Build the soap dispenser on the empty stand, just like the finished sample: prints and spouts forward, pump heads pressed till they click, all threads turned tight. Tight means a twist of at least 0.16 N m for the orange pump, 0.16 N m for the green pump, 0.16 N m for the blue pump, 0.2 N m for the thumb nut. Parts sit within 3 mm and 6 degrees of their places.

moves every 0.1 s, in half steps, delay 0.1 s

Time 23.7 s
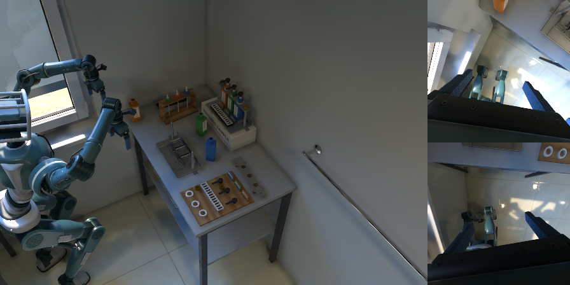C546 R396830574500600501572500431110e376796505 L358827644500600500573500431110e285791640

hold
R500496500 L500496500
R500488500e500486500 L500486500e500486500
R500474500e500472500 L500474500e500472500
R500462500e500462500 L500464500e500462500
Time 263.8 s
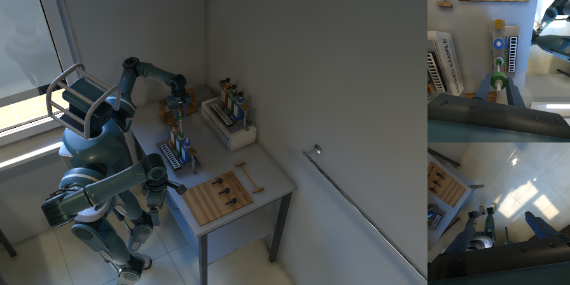C546 R457779448501600500488500401110e389745423 L462840625500600501404501473032e402797669

L498602500
L498600500
L500576500
L500546500
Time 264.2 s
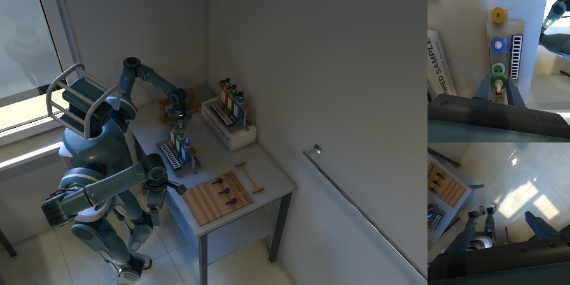C546 R457779448501600500488500401110e389745423 L462861625500600501404500473032e402796669

L500520500
hold
hold
hold
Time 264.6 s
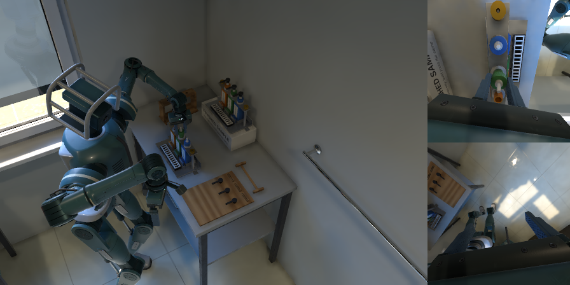C546 R457779448501600500488500401110e389745423 L462865625500600501404501473032e402797669

hold
L502506500
L502514500
L502518500
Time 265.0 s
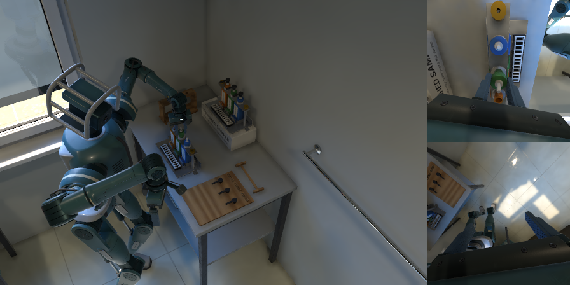C546 R457779448501600500488500401110e389745423 L462867624501600500404501473032e403797669

L500518500
hold
L500504500500502500500
L500502500
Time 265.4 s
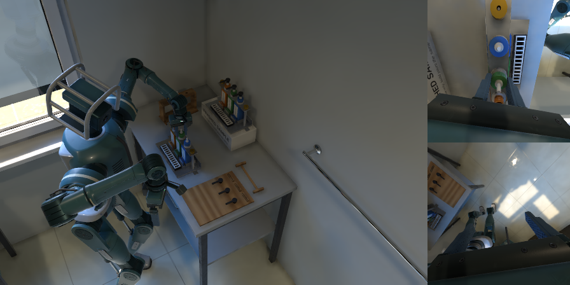C546 R457779448501600500488500401110e389745423 L462869624500600500404500473032e404798669

hold
L500502500500504500500
L500502500500524500500
L500502500500550500500
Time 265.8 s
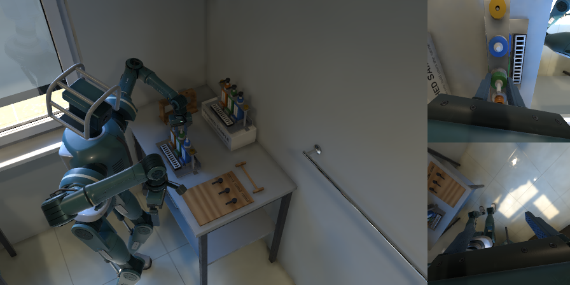C546 R457779448501600500488500401110e389745423 L462869624500600500403500477032e404798669

L500502500500582500500
L500502500500606500500
L500502500500618500500
L500502500498620500500
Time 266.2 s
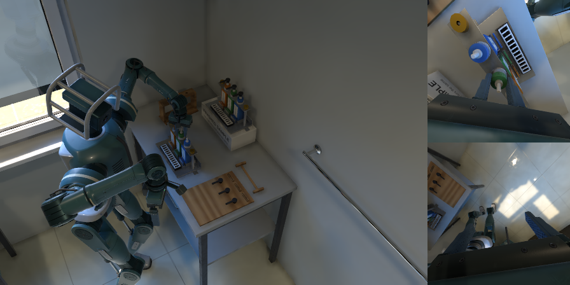C546 R457779448501600500488500401110e389745423 L462869624500600500408500540032e404798669

L500502500498620500500
L500502500500618500500
L500504500500618500500
L500504500500618500500
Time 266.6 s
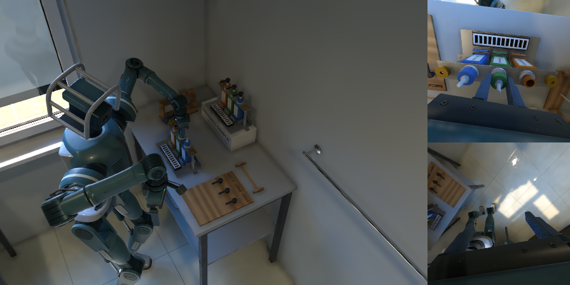C546 R457779448501600500488500401110e390745423 L462869624500600500484500599032e404797669

L500502500500618500500
L500502500500618502500
L500502500500618502500
L500504500498618500500e498506502
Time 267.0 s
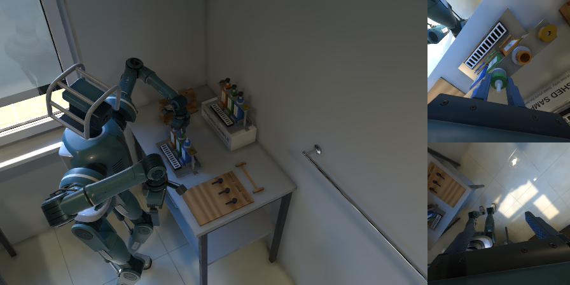C546 R457779448501600500488500401110e389745423 L462869624500600500567499575032e404797669

L500504500498618500500
L500502500500620502500
L500502500500620502500
L500504500500618500500
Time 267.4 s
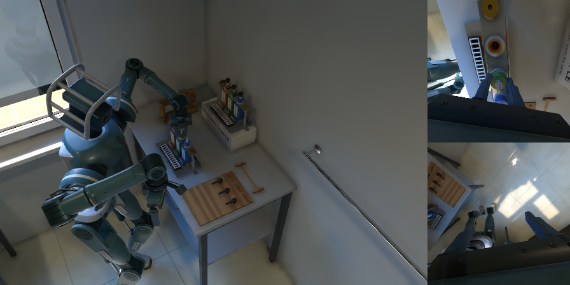C546 R457779448501600500488500401110e390746423 L462869624500600500600500495032e404798669

L498504500500618500500
L500504500500618500500
L500502500500618502500
L500502500500618502500
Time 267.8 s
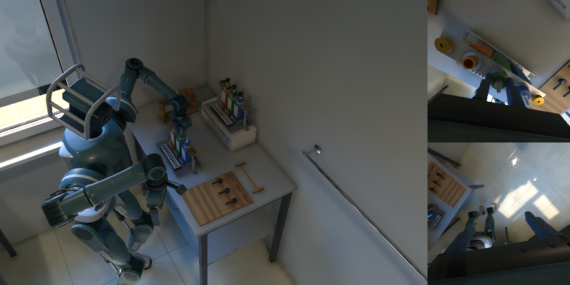C546 R457779448501600500488500401110e390746423 L462869624500600500560500420032e404798669

L500504502500618500500
L500504502498614500500
L500502500500592500500
L500502500500568500510
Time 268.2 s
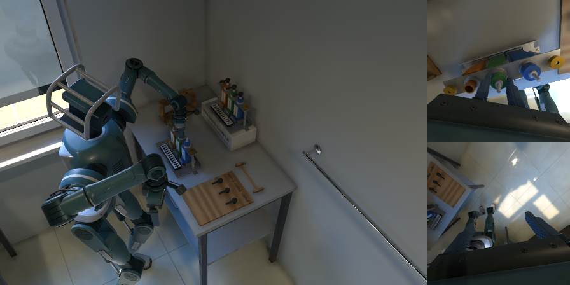C546 R457779448501600500488500401110e390746423 L462869624500600500490500401032e404797669

L500502500500538500500
hold
hold
L500500500500496500500
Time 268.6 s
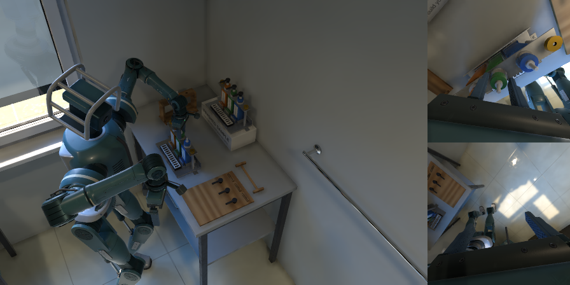C546 R457779448501600500488500401110e390746423 L462870624500600500467500406042e404797669

L500500500500474500500
L500500500500448500500
L500500500500418500500
L500500500500396500500
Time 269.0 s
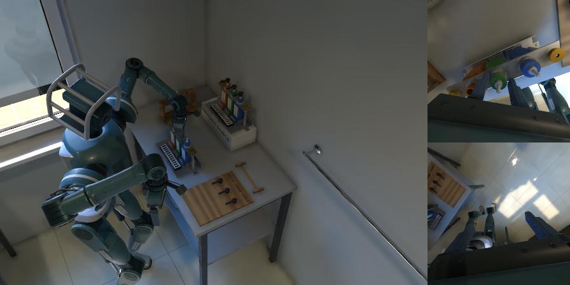C546 R457779448501600500488500401110e390746423 L462870624500600500504500400042e404797669

L500500500500386500500
L500500500500382500500
L500498500500382500500
L502498500502382500500
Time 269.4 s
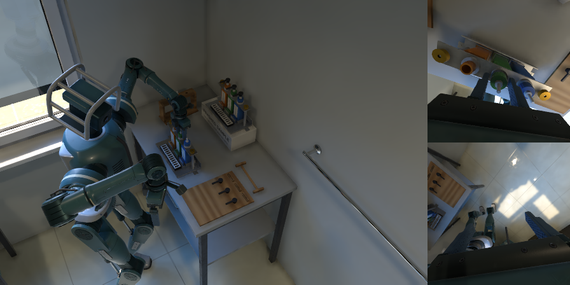C546 R457779448501600500488500401110e390746423 L462870624500600500571500430042e404797669

L500500500502382500500
L500500500500382500500
Re500500498 L500500500500382500500e498506500
L500500500500382500500
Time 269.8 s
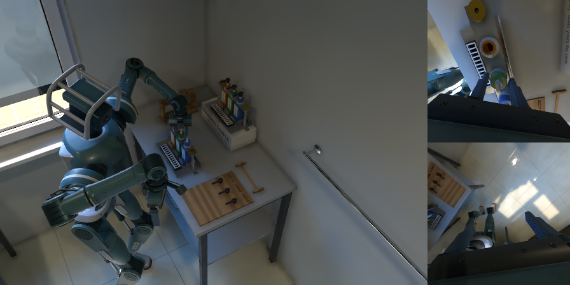C546 R457779448501600500488500401110e390746423 L462869624500600500597500522042e404798669

L502498500500384500500
L500500500500382500500
L500500500502382500500
L498500500502382500500
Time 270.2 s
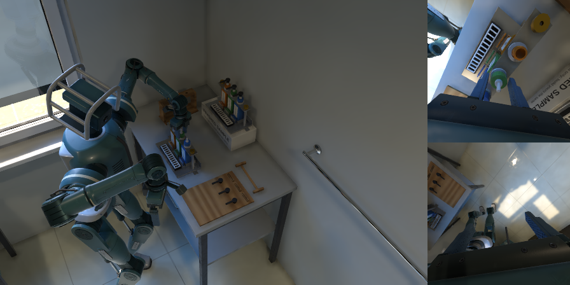C546 R457779448501600500488500401110e390746423 L462869624500600500544500590042e404798669

L500500500500384500500
L500500500500386500500
L500500500500408500500
L500500500502434500479
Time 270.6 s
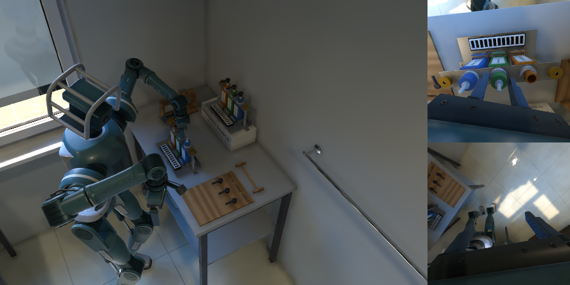C546 R457779448501600500488500401110e390746423 L462869624500600500466500594042e404798669

L500500500502464500500
L500500500500488500500
hold
hold
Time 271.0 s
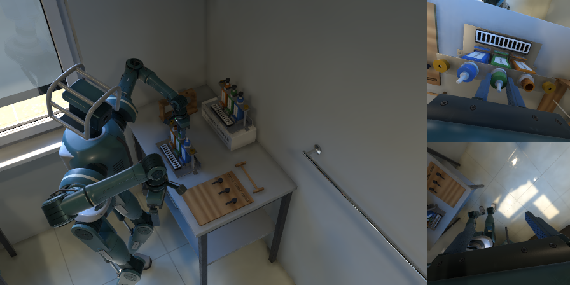C546 R457779448501600500488500401110e390746423 L462869624500600500451500587032e404798669

hold
L500500500500524500500
L500500500500554500500
L500500500500584500500
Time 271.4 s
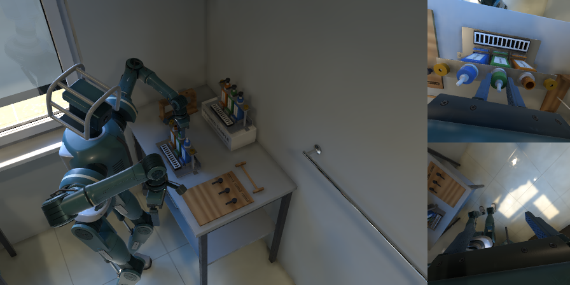C546 R457779448501600500488500401110e390746423 L462869625500600500463500593032e404798669

L500500500498606500500
L500500500498614500500
L500500500500616500500
L500500498500618500500
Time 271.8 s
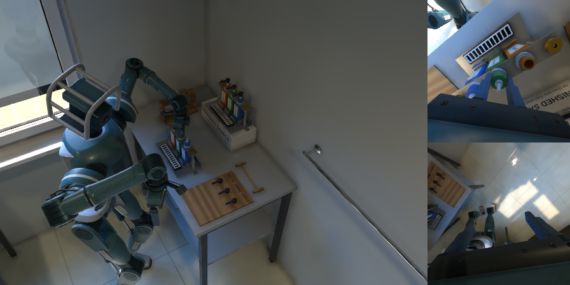C546 R457779448501600500488500401110e390746423 L462869625500600500549500587032e404797669

L500500500498618500500
L500500500498618500500
L500500500500618500500
L500500498500618500500
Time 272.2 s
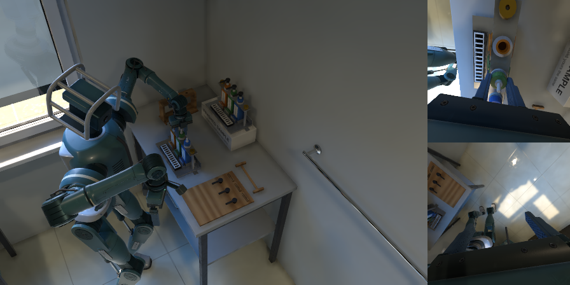C546 R457779448501600500488500401110e390746423 L462869625500600500596500528032e404797669

Re500500498 L500500500500618502500e500508500
L500500500500618502500
L500500500500618500500
L500500500498618500500
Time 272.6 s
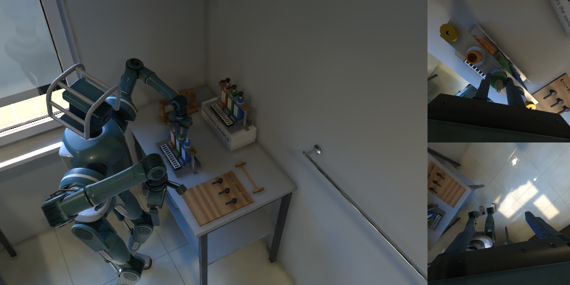C546 R457779448501600500488500401110e390746423 L462869624500600500576500435032e404798669

L500500500500618500500
L500500500500618500500
L500500500500614500500
L500500500500594500500
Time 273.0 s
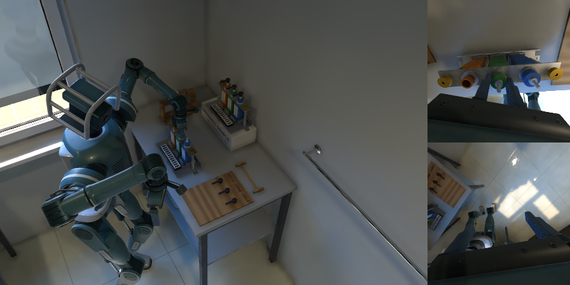C546 R457779448501600500488500401110e390746423 L462870624500600500509500400032e404798669

L500500500500568500510
L500500500500536500509
L500500500500512500500
hold
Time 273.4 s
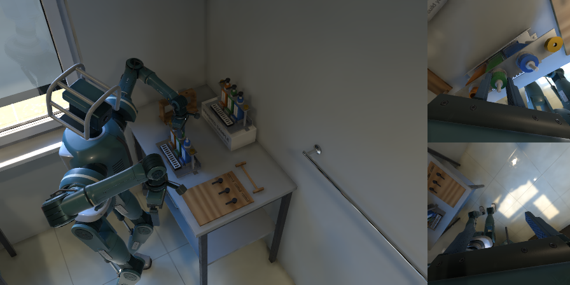C546 R457779448501600500488500401110e390746423 L462870624500600500467500406032e404798669

hold
hold
L500500500500496500500
L500500500500478500500
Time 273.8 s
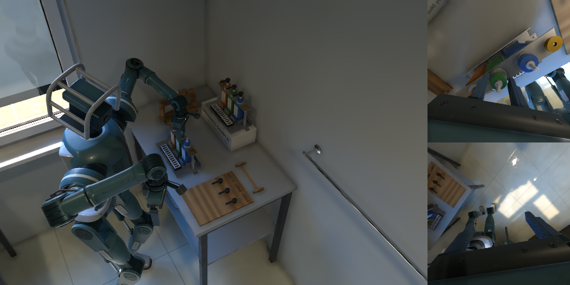C546 R457779448501600500488500401110e390746423 L462870624500600500468500405041e404798669

L500500500500454500500
L500500500500426500500
L500500500500404500500
L500500500500394500500
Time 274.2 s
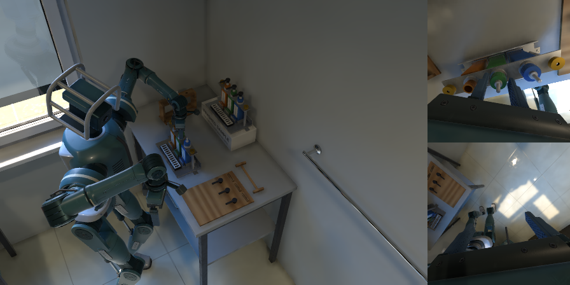C546 R457779448501600500488500401110e390746423 L462870624500600500519500402041e404798669

L500500500500392500500
L500500500500392500500
L500500500502392500500
L500500500502392500500
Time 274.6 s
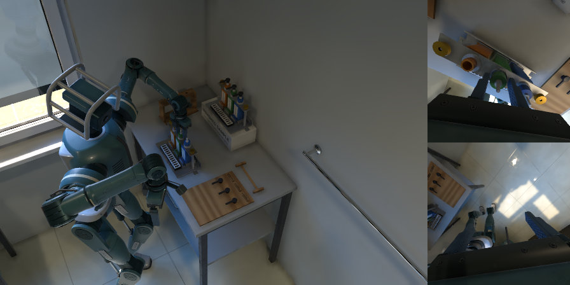C546 R457779448501600500488500401110e390746423 L462870624500600500579500438041e404797669

L500500500500394500500
L500500500500392500500
L500500500500392500500
L500500500500392500500
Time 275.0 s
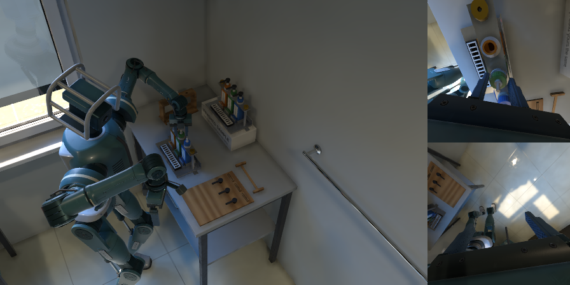C546 R457779448501600500488500401110e390746423 L462870624500600500599500515041e404797669

L500500500500392500500
L500500500500394500500e498506502
L500500500502394500500
L500500500502392500500
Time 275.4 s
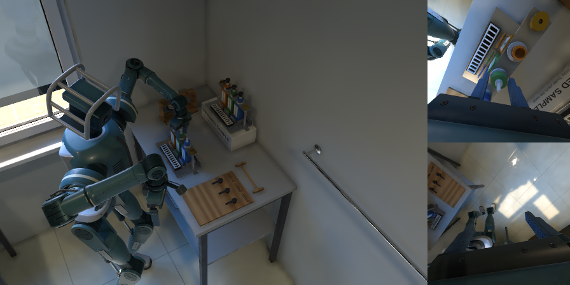C546 R457779448500600500488500401110e390746423 L462870624500600500550500587041e404798669

L500500500500392500500
L500500500500392500500
L500500500502392500500
L500500500502392500500
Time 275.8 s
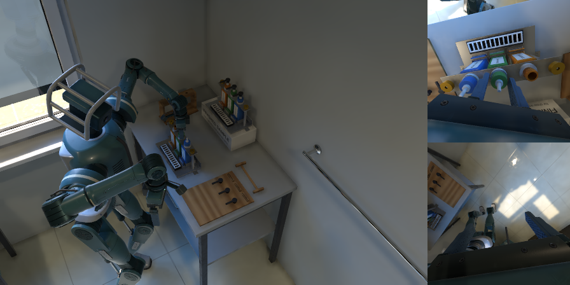C546 R457779448501600500488500401110e390746423 L462870624500600500481500598041e404798669

L500500500500396500500
L500500500500416500500
L500500500500438500480
L500500500500466500500
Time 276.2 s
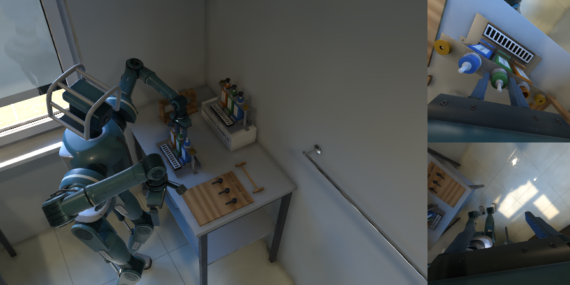C546 R457779448501600500488500401110e390746423 L462870624500600500423500563041e404798669

hold
hold
hold
hold
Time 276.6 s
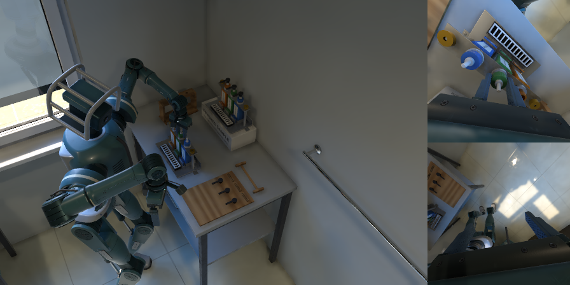C546 R457779448501600500488500401110e390746423 L462870624500600500417500556032e404798669

L500500500500524500500
L500500500500550500500
L500500500500576500500
L500500500500598500500
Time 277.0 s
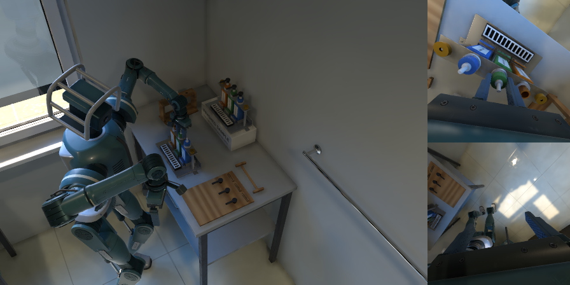C546 R457779448501600500488500401110e390746423 L462870624500600500440500580032e404798669

L500500500500608500500
L500500500500610500500
L500500500500610500500
L500500500500608500500
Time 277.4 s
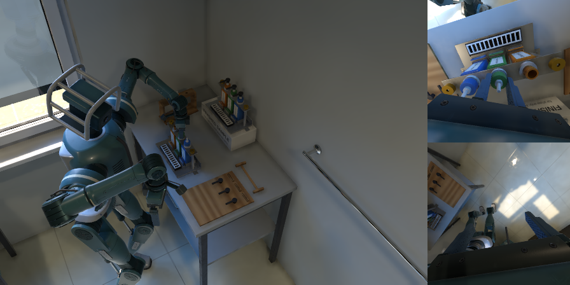C546 R457779448501600500488500401110e390746423 L462870624500600500508500600032e404798669

L500500500498610500500
L500500500498610500500
L500500500498610500500
L500500500500610500500
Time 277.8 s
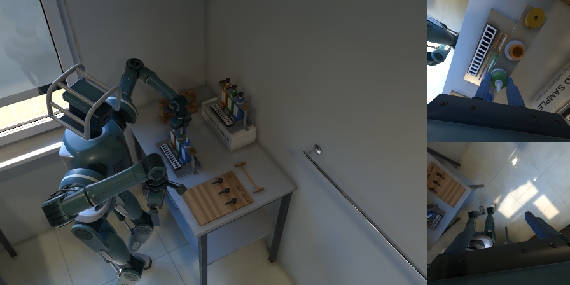C546 R457779448501600500488500401110e390746423 L462870624500600500584500554032e404798669

L500500500498608500500
L500500500498606500500
L500500500498588500500
L500500500500564500500
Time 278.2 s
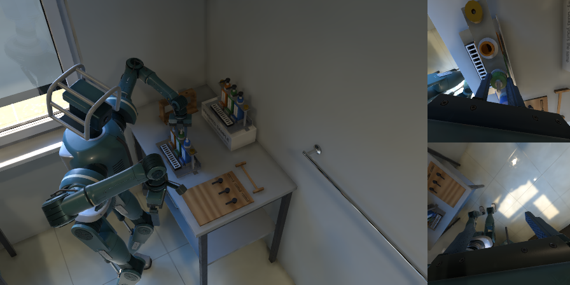C546 R457779448501600500488500401110e390746423 L462870625500600500598500482032e404797669

L500500498500542500500
L500500498500530500500
L500500500498530500500
L500500500498536500500
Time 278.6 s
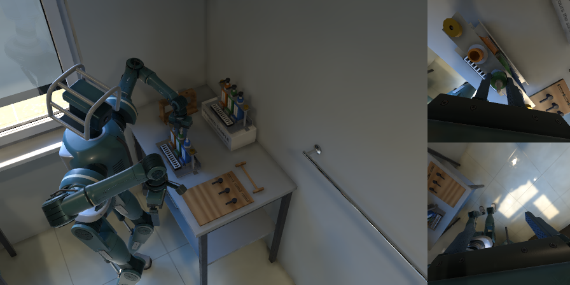C546 R457779448501600500488500401110e390746423 L462870625500600500590500455032e404797669

L500500500500542500500
L500500498500542500500
L500500498500530500500
L500500500498520500500
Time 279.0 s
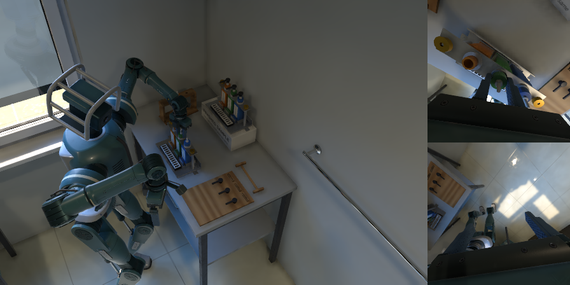C546 R457779448501600500488500401110e390746423 L462870624500600501575500433032e404797669

L500500500500496500500
hold
hold
hold
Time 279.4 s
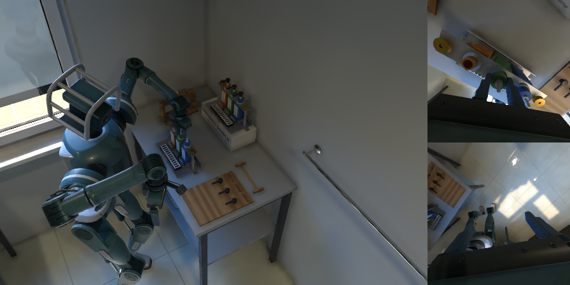C546 R457779448501600500488500401110e390746423 L462870624500600501576500435032e404797669

hold
L500500500500500500510
L500500500500500500506
hold
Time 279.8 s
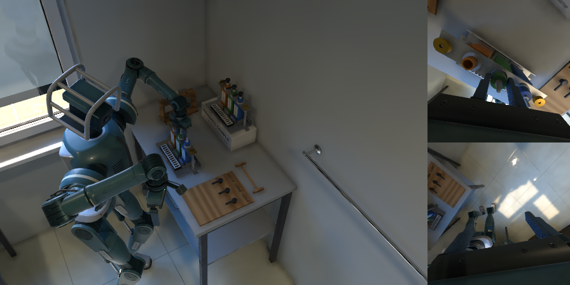C546 R457779448501600500488500401110e390746423 L462870624500600500576500435040e404797669

hold
L500490500
L500464500
L500442504500498500500
